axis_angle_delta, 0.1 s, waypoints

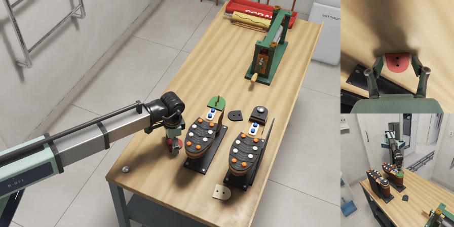R 615 469 14, 0 0 -100, -42 91 0, 71. Base. Camera 740 -410 1210, -10 65 -75, 99 13 -1

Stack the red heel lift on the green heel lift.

position: 0.0 0.0 0.0; rotation: 0.52 -0.34 0.78 0.8; gripper: 2.7
base: 0.0 0.0 0.0
